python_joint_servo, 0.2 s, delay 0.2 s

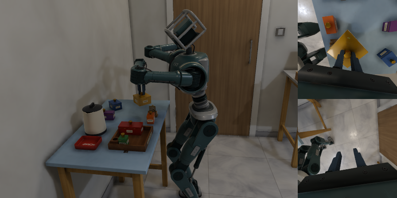R joints 101 37 77 115 79 91 43, 20 -582 190, 0 0 -100, -29 -96 0, 37. L joints 99 13 -90 107 -81 89 -25, 353 -20 180, 1 0 -100, 87 -49 1, 21. Torso joints 402. Base. Camera 287 1563 745, 1 -93 -36, -100 1 -6
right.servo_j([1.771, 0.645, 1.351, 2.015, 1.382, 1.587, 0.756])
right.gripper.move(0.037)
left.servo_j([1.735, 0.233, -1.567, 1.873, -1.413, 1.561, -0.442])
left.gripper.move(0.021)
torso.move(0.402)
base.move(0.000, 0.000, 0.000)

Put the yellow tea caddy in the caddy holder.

right.servo_j([1.770, 0.645, 1.358, 2.018, 1.387, 1.582, 0.755])
left.servo_j([1.717, 0.532, -1.569, 1.963, -1.427, 1.589, -0.862])
left.gripper.move(0.000)
torso.move(0.405)
